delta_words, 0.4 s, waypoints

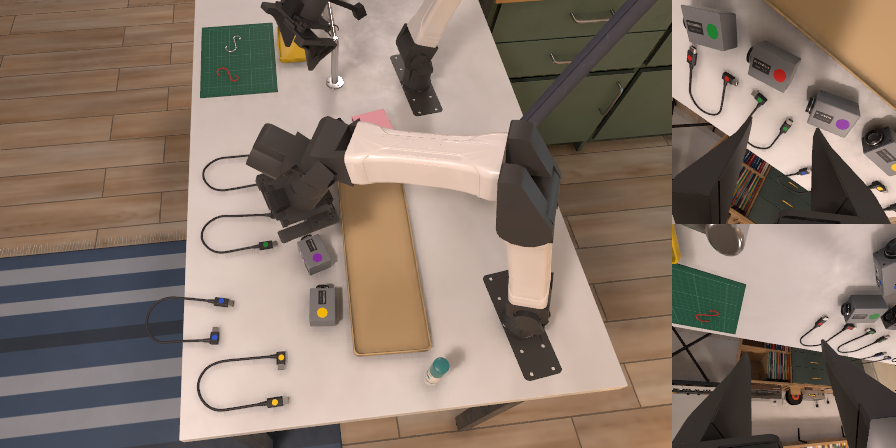R -67 711 792, -46 85 -27, 63 10 -77, 75. L -39 747 454, -29 94 19, 41 30 -86, 65. Camera 859, 1 87 49, 100 -1 0

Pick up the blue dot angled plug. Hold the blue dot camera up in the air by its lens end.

R right 30 down 16 near 32 tipaway 3 ccw 9 tipright 6 L left 48 down 11 near 67 tipnear 7 cw 9 tipleft 9 close 26
